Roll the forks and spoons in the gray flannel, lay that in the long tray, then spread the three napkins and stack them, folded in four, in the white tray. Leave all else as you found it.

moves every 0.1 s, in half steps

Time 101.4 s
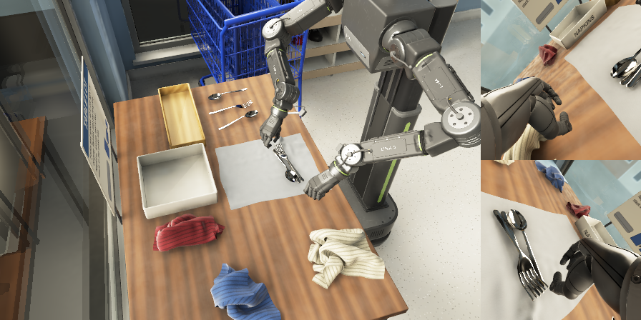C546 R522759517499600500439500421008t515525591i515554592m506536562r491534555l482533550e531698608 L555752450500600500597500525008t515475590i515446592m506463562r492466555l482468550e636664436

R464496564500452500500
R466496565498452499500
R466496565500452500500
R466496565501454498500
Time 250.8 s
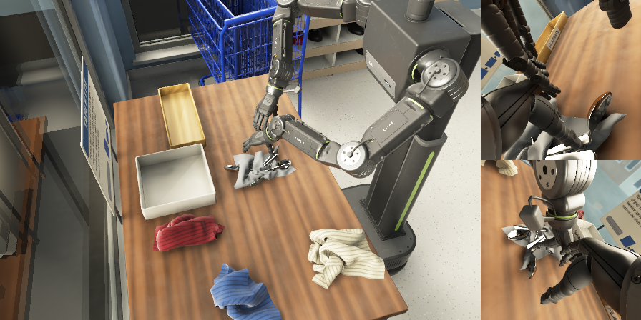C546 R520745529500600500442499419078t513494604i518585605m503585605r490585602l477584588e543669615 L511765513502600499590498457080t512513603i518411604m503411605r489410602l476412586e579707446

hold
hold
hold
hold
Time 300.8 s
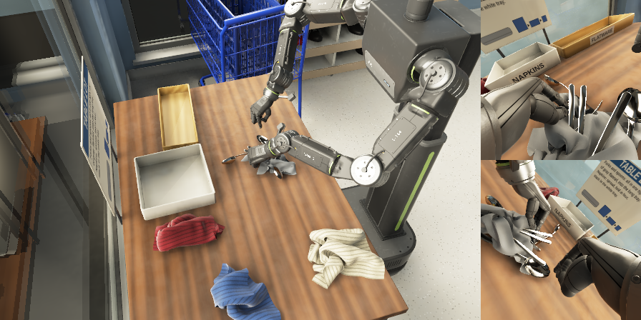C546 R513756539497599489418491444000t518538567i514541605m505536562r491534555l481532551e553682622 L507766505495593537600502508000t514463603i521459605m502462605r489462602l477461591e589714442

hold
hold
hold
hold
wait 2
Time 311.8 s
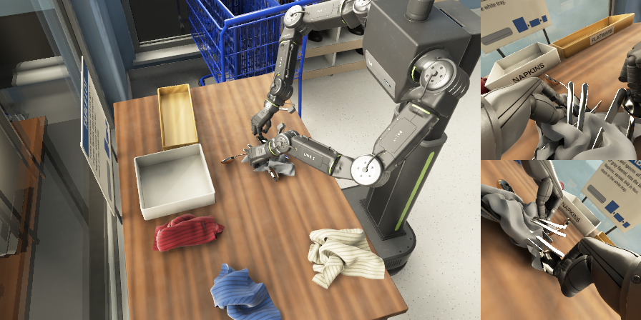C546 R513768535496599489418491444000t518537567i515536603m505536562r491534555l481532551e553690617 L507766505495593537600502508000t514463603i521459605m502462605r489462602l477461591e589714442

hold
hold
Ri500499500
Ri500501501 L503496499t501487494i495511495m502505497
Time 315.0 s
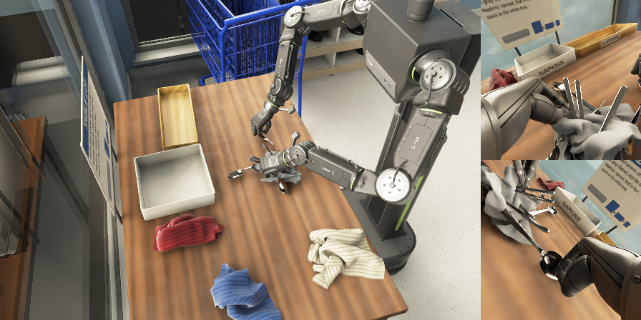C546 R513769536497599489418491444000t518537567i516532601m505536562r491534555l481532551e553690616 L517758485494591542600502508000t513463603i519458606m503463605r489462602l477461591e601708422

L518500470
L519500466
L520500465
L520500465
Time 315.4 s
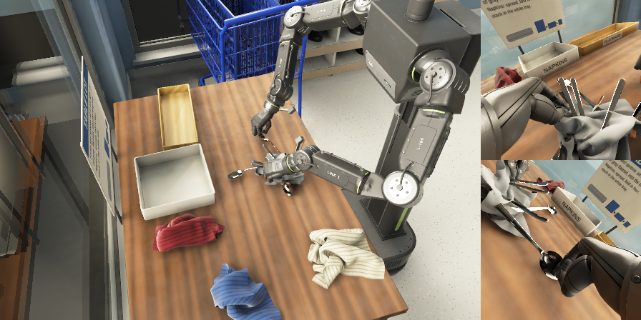C546 R513769535497599489418491444000t518537567i516532601m505536562r491534555l481532551e553690616 L520758480494591542600503508000t513463603i519458606m503463605r489462602l477461591e605706418

L519500466
Ri498507503 L519502466
L519502466
L519500468
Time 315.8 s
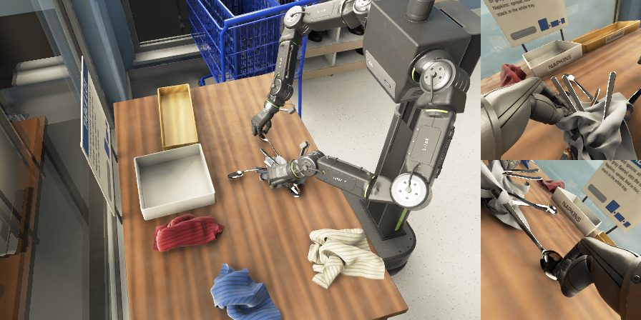C546 R513769535497599489418491444000t518537567i516532601m505536562r491534555l481532551e553690616 L523758474494591542600503508000t513463603i519458606m503463605r489462602l477461591e609704414

Ri498508503 L514500475
L512498483
L508500490
hold
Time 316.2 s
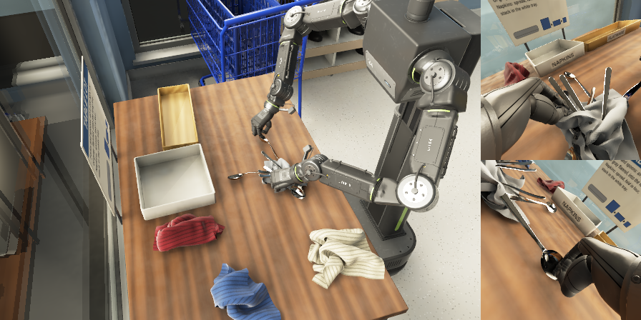C546 R513769535497599489418491444000t518537567i516532600m505536562r491534555l481532551e553690616 L525758471494591542600503508000t513463603i519458606m503463605r489462602l477461591e611703412

Ri498507504
hold
Ri498506503
L500498500
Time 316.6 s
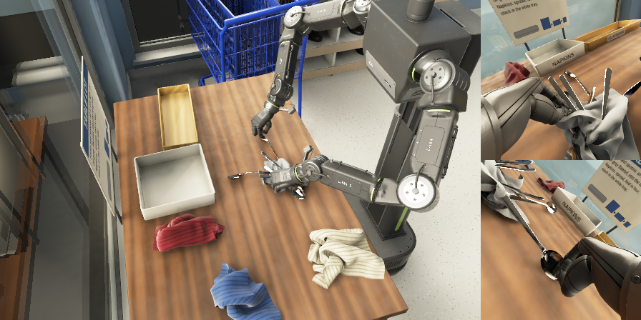C546 R513769535497599489418491444000t518537567i516532600m505536562r491534555l481532551e553690616 L525758470494591542600502508000t513463603i519458606m503463605r489462602l477461591e611703412

hold
hold
hold
hold
hold
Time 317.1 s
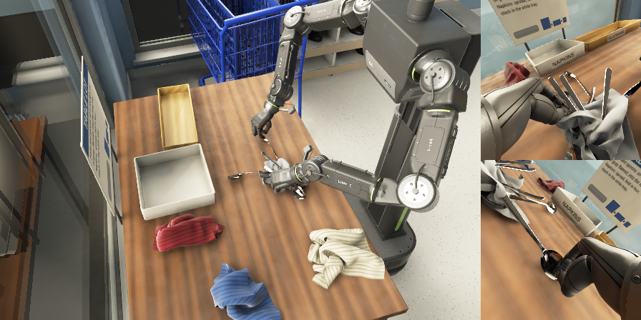C546 R513769535497599489418491444000t518537567i516532600m505536562r491534555l481532551e553690616 L525758470494591542600502508000t513463603i519458606m503463605r489462602l477461591e611703412

Ri499505503
hold
hold
hold
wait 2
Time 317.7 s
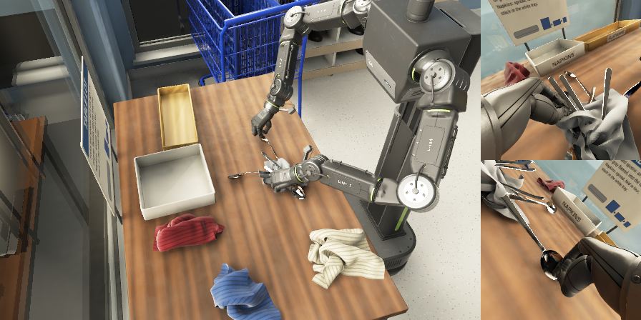C546 R513769535497599489418491444000t518537567i516531600m505536562r491534555l481532551e553690616 L525758470494591542600502508000t513463603i519458606m503463605r489462602l477461591e611703412

hold
Ri498506503
Ri498507503
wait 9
Ri499506503
hold
hold
hold
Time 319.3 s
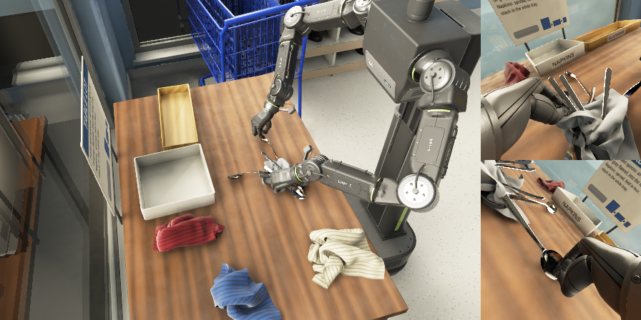C546 R513769535497599489418491444000t518537567i516532600m505536562r491534555l481532551e553690616 L525758470494591542600502508000t513463603i519458606m503463605r489462602l477461591e611703412

Ri499505503
hold
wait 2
Ri498506503
L501500498
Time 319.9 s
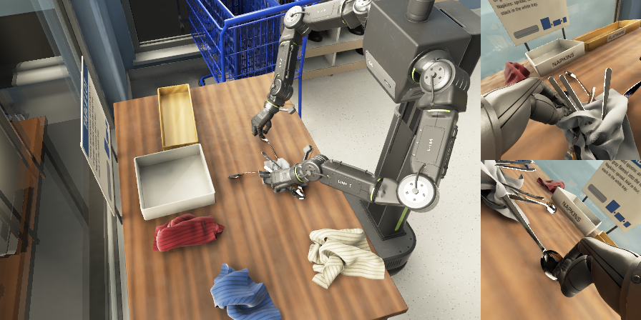C546 R513769535497599489418491444000t518537567i516531600m505536562r491534555l481532551e553690616 L525758470494591542600502508000t513463603i519458606m503463605r489462602l477461591e611703412

Ri498507503 L501500496
L502500488
Ri498508503 L502498480
L503498472
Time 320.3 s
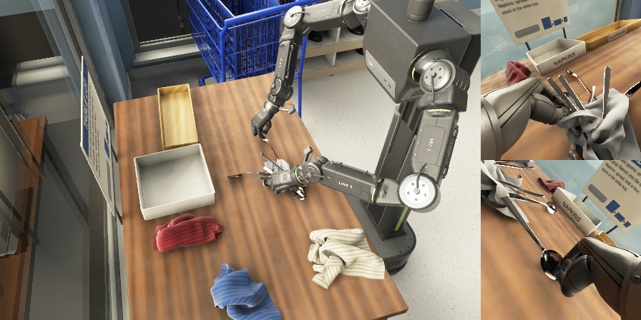C546 R513769535497599489418491444000t518537567i516532600m505536562r491534555l481532551e553690616 L525758468494591542600502508000t513463603i519458606m503463605r489462602l477461591e612702411

L502498467
L503498465
L503498465
Ri498507504 L504498463
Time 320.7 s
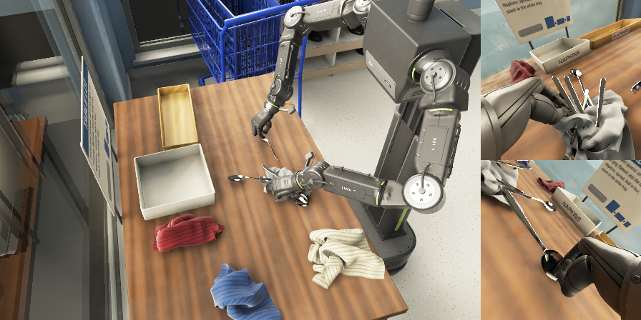C546 R513769535497599489418491444000t518537567i516532600m505536562r491534555l481532551e553690616 L526758462494591542600502508000t513463603i519458606m503463605r489462602l477461591e613699409

Ri498506503 L504500463
L503500465e503476484
L502500467
L503498472
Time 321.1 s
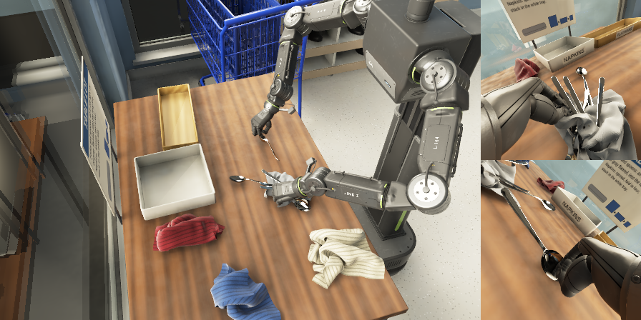C546 R513769535497599489418491444000t518537567i516531600m505536562r491534555l481532551e553690616 L526758456494591542600502508000t513463603i519458606m503463605r489462602l477461591e614696406

L504498476
L502498486
hold
hold
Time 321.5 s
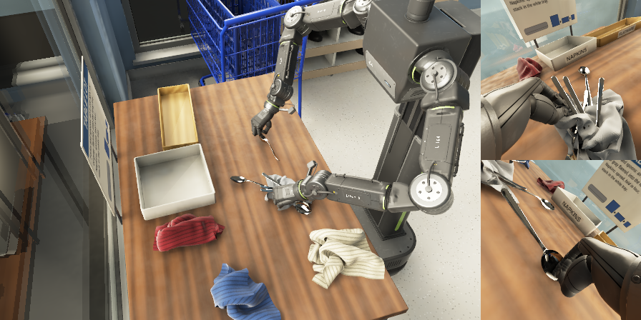C546 R513769535497599489418491444000t518537567i516532600m505536562r491534555l481532551e553690616 L526758454494591542600502508000t513463603i519458606m503463605r489462602l477461591e615694405

Ri499506503
Ri499505503
hold
hold
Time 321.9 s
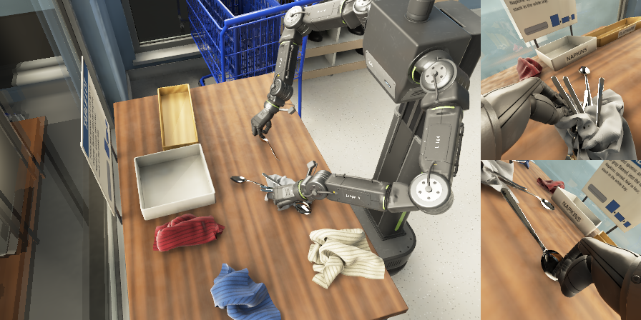C546 R513769535497599489418491444000t518537567i516531600m505536562r491534555l481532551e553690616 L526758454494591542600502508000t513463603i519458606m503463605r489462602l477461591e615694405

hold
hold
hold
Ri498506503
Ri498507503
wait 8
R504510506i499506503
R503510509
R506508515i499505503
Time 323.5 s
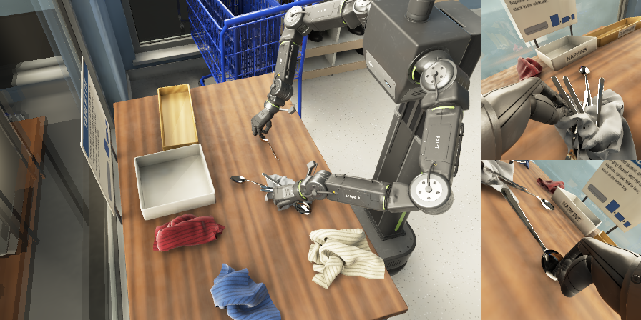C546 R513769536497599489418491444000t518537567i516532600m505536562r491534555l481532551e553690617 L526758454494591542600502508000t513463603i519458606m503463605r489462602l477461591e615694405

R505506523
R512504535500504500500
R517504545502508501500
R523506558502512501500
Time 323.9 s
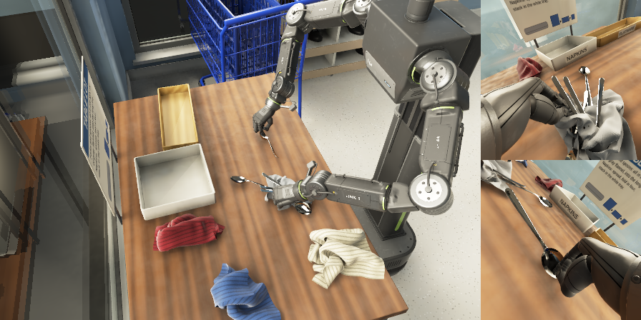C546 R515768540496599489417491446000t518537567i515535602m505536562r491534555l481532551e555689620 L526758454494591542600502508000t513463603i519458606m503463605r489462602l477461591e615694405

R529506566502516501500 L501498503
R533506572500518500500i499501500
R534508574500520500500
R534508574500520500500i500499500e537482540
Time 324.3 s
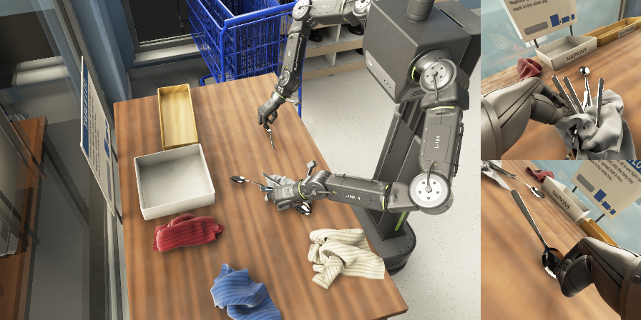C546 R520768552495599489411490454000t518537567i515536602m505536562r491534555l481532551e562688627 L526758454494591542600502508000t513463603i519458606m503463605r489462602l477461591e615694405

R532506576500518500500
R523506577501516498500i500499500
R514508578501516498500
R503506579503514499500i500501500
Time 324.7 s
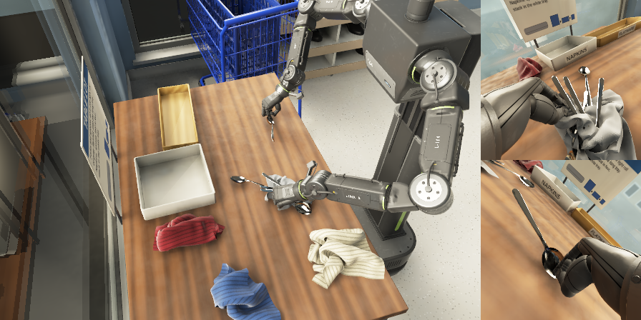C546 R523769564494599489407491463000t518537567i516533602m505536562r491534555l481532551e568683634 L526758454494591542600502508000t513463603i519458606m503463605r489462602l477461591e615694405

R498506582502514501500
R494506582502512501500i499503501
R492506582500512500500
R491504579500512500500i499504502
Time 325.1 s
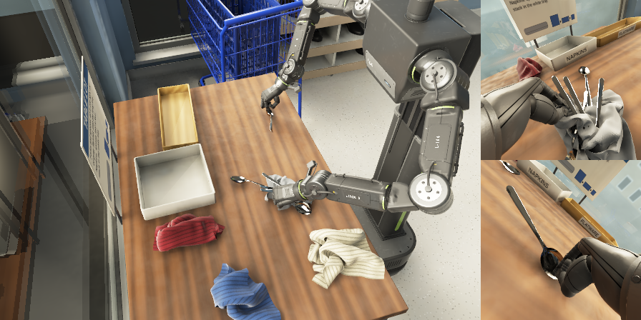C546 R522769576494599490405491470000t518537567i516532601m505536562r491534555l481532551e573679638 L526758454494591542600502508000t513463603i519458606m503463605r489462602l477461591e615694405

R492504575500512500500
R493504561i499505502
R495506547502506501500
R497504528502504501500
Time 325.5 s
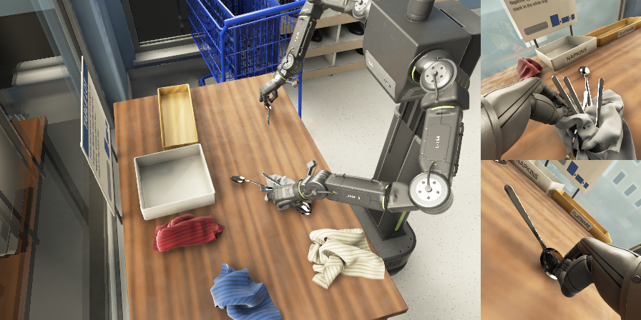C546 R521769586493599490404491474000t518537567i516533601m505536562r491534555l481532551e576675641 L526758454494591542600502508000t513463603i519458606m503463605r489462602l477461591e615694405

hold
Ri499504502
hold
Ri499503502
hold
Ri499503501
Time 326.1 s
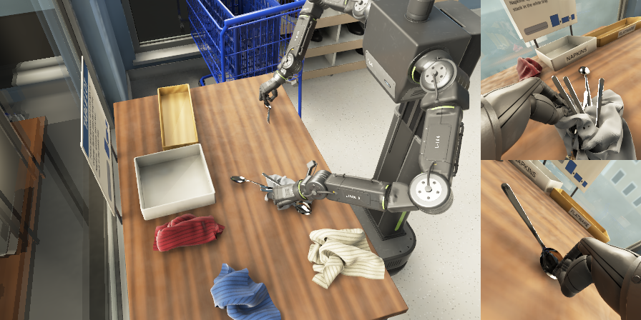C546 R521769587493599491404491475000t518537567i516532601m505536562r491534555l481532551e576675641 L526758454494591542600502508000t513463603i519458606m503463605r489462602l477461591e615694405

R502502501i499503501
R502496501
R503484499
R501470496i499502501
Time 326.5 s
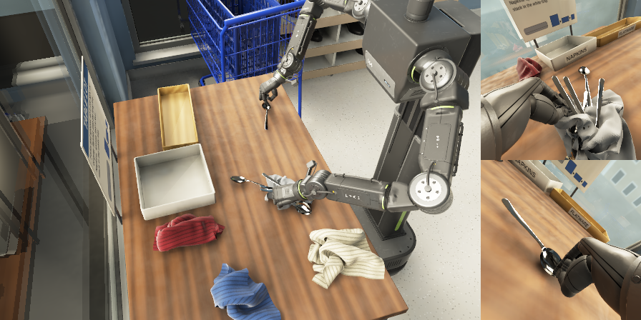C546 R521768587493599491404491475000t518537567i516535602m505536562r491534555l481532551e576674641 L526758454494591542600502508000t513463603i519458606m503463605r489462602l477461591e615694405

R499458491500498500500
R497452484i499502502
R492452466501492498500i499504503
R486456445501486498500i499504502
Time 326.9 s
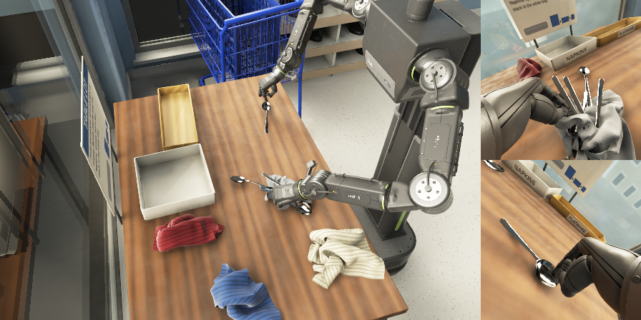C546 R520760583494599491404492473000t518537567i515539604m505536562r491534555l481532551e577671642 L526758454494591542600502508000t513463603i519458606m503463605r489462602l477461591e615694405

R479464422501478498500
R473472403503472497500
R467478388503468497500e434528457
R465480381503466497500
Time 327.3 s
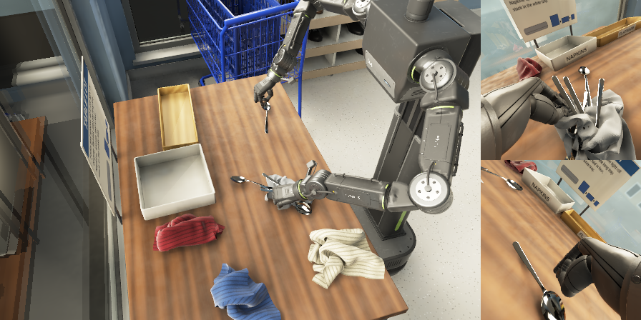C546 R515756567497600492409494458000t518537567i515540604m505536562r491534555l481532551e571674638 L526758454494591542600502508000t513463603i519458606m503463605r489462602l477461591e615694405

R464480379501466496500
R466480379501466496500
R466480379501466496500
R466480379503466497500
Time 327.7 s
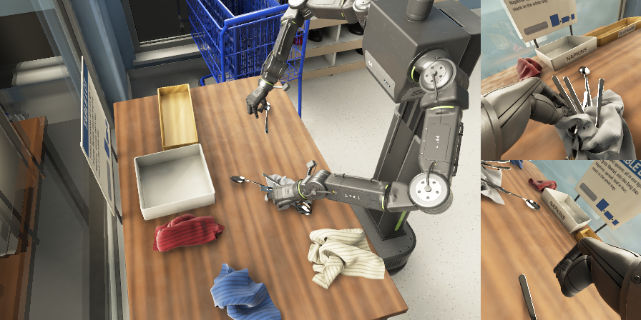C546 R509753547501600493419497441000t518537567i515540604m505536562r491534555l481532551e558678628 L526758454494591542600502508000t513463603i519458606m503463605r489462602l477461591e615694405

R466480379503466497500
R466482379503468497500e422496405
R467486382501472498500e429496401
R469490382501478498500e437496397
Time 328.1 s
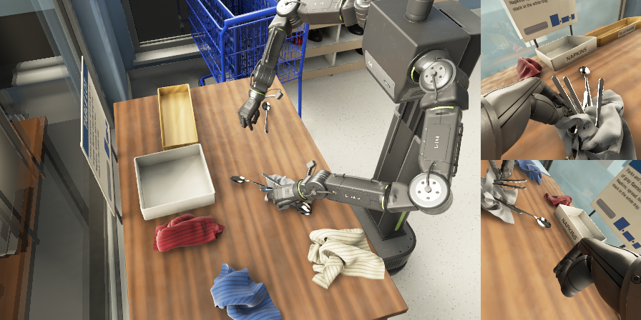C546 R502750527504600495431499427000t518537567i515540604m505536562r491534555l481532551e545678613 L526758454494591542600502508000t513463603i519458606m503463605r489462602l477461591e615694405

R472496388500486500500
R474502388500492500500
R475506391
R477508391
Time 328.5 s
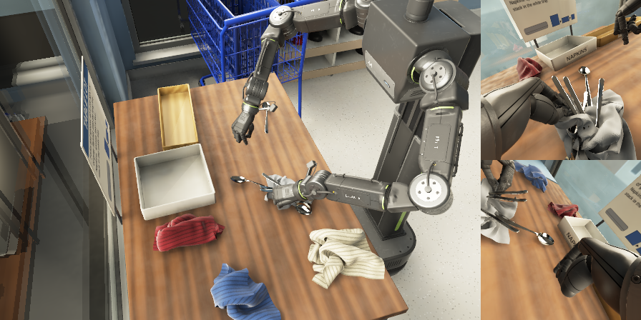C546 R497751508506600496435500424000t518537567i515540604m505536562r491534555l481532551e537680596 L526758454494591542600502508000t513463603i519458606m503463605r489462602l477461591e615694405

R479510398
R480510407
R484506427e493508420
R490504448
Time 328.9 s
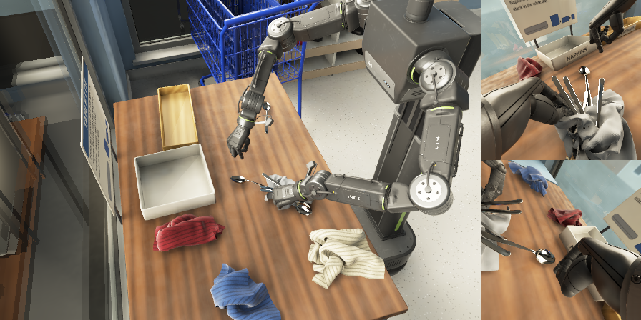C546 R494753493506600496435500424000t518537567i515540604m505536562r491534555l481532551e534682580 L526758454494591542600502508000t513463603i519458606m503463605r489462602l477461591e615694405

R495502471
R498500487
R501500496
hold
hold
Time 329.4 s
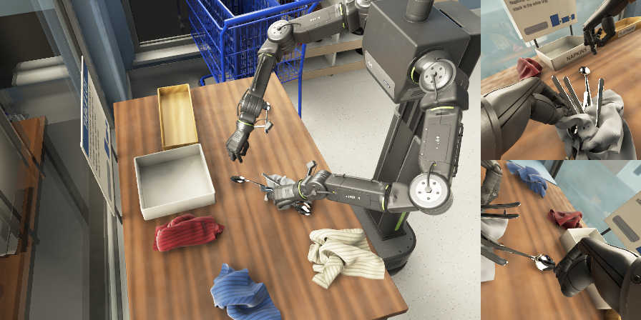C546 R493753490505600495435500424000t518537567i515540604m505536562r491534555l481532551e534683575 L526758454494591542600502508000t513463603i519458606m503463605r489462602l477461591e615694405

hold
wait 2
R501498504
R500498506
hold
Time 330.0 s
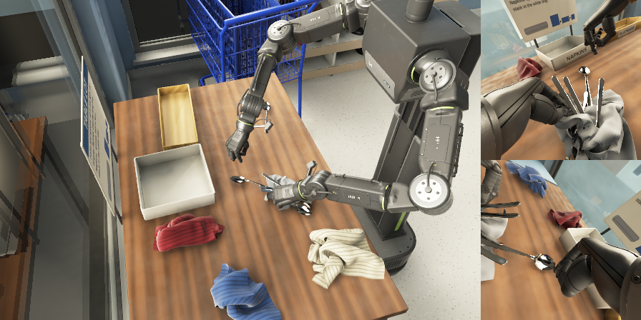C546 R493753491505600495435500424000t518537567i515540604m505536562r491534555l481532551e534683575 L526758454494591542600502508000t513463603i519458606m503463605r489462602l477461591e615694405

hold
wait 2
R503502499
R500508494
R497514484
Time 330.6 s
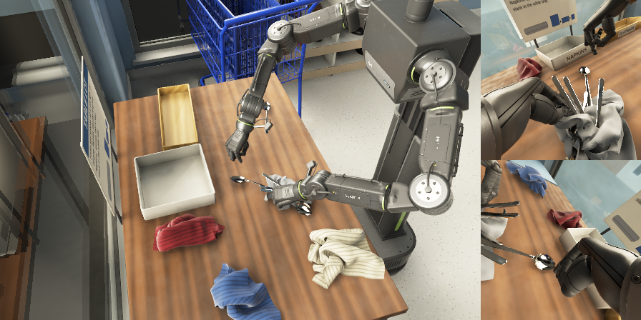C546 R493753491505600495435500424000t518537567i515540604m505536562r491534555l481532551e534683575 L526758454494591542600502508000t513463603i519458606m503463605r489462602l477461591e615694405

R495522477
R493526470
R493528470
R492528472
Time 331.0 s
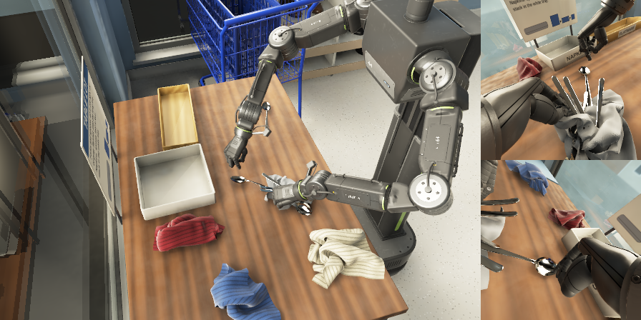C546 R492757487505600495435500424000t518537567i515540604m505536562r491534555l481532551e535686568 L526758454494591542600502508000t513463603i519458606m503463605r489462602l477461591e615694405

R494526475
R495524482
R497522491
R499520497
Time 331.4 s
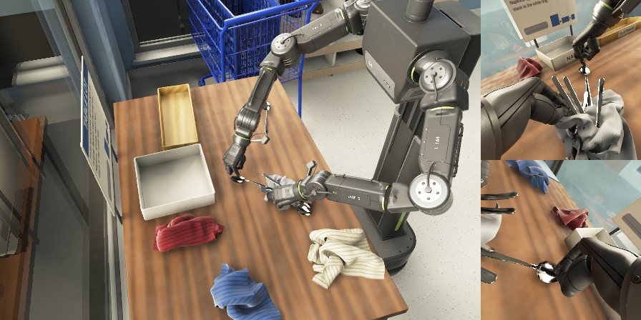C546 R490762482505600495435500424000t518537567i515540604m505536562r491534555l481532551e537688562 L526758454494591542600502508000t513463603i519458606m503463605r489462602l477461591e615694405

R502520501
R503520503
R503520503
R501518503
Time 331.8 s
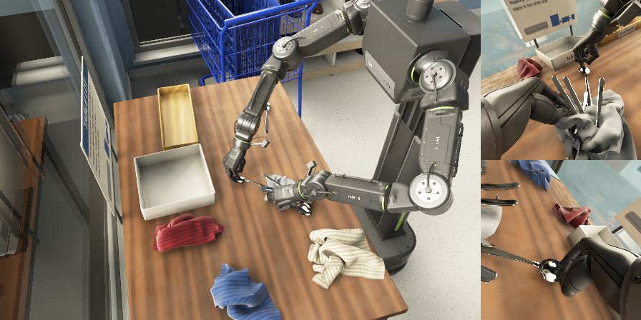C546 R490766482505600495435500424000t518537567i515540604m505536562r491534555l481532551e538691560 L526758454494591542600502508000t513463603i519458606m503463605r489462602l477461591e615694405

R502518501
R504514501
R503512503
Ri500503501
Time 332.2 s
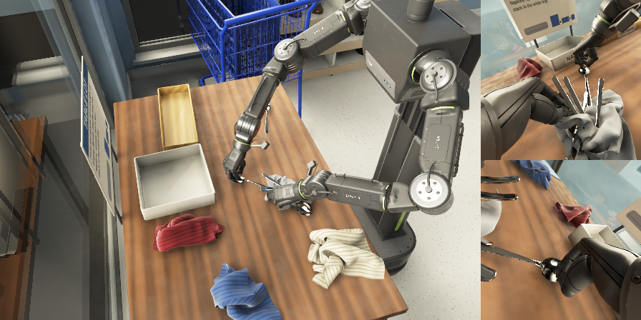C546 R490767482505600495435499424000t518537567i515537604m505536562r491534555l481532551e539692559 L526758454494591542600502508000t513463603i519458606m503463605r489462602l477461591e615694405

hold
Ri499504501
Ri499504501
hold
Ri499505502
Ri499506502
R501508504 L502498501
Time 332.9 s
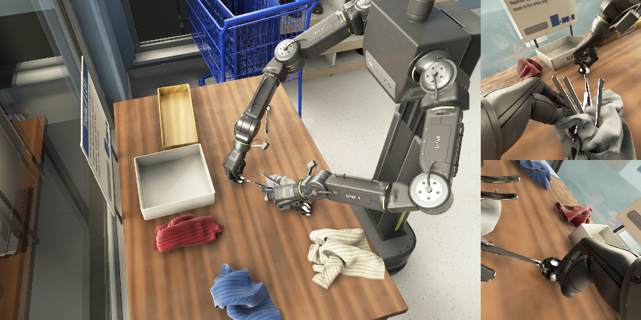C546 R490768482505600495435499424000t518537567i515536603m505536562r491534555l481532551e539692558 L526758454494591542600502508000t513463603i519458606m503463605r489462602l477461591e615694405

R496508507i499507502 L506498500
R491508510 L509498499
R486508510i498508503 L511500497
R484508511i498509503 L511500497
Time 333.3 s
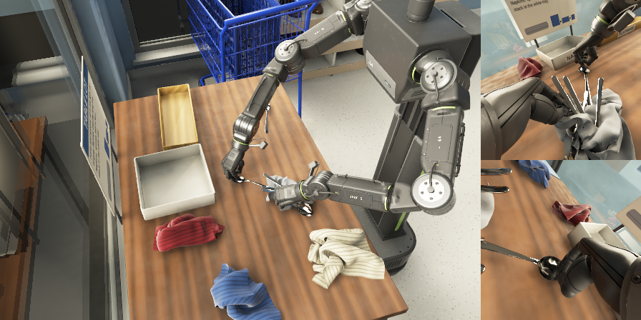C546 R488768483505600495435499424000t518537567i515535603m505536562r491534555l481532551e540692558 L528758453494591542600502508000t513463603i519458606m503463605r489462602l477461591e616694405

R481508513i498510503 L513500498
R482506515500502500500i497513504 L513498498
R484506522502504501500 L511498499
R486506529502508501500i497514504
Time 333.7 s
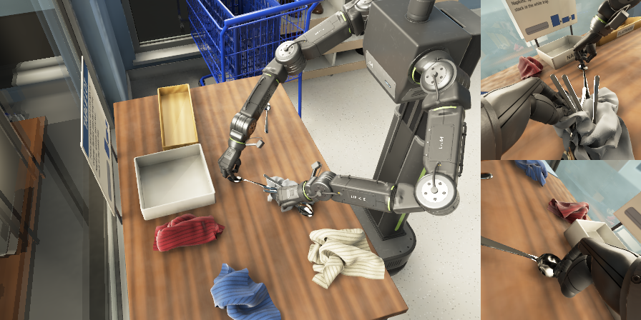C546 R485768484505600495434500425000t518537567i515538604m505536562r491534555l481532551e540692557 L530758453494591542600503508000t513463603i519458606m503463605r489462602l477461591e618693404

R488508536502510501500i498512503 L504500501
R489508541500512500500i498512503e491494527
R489510545500514500500i498509502
R489510547502514501500i498508502
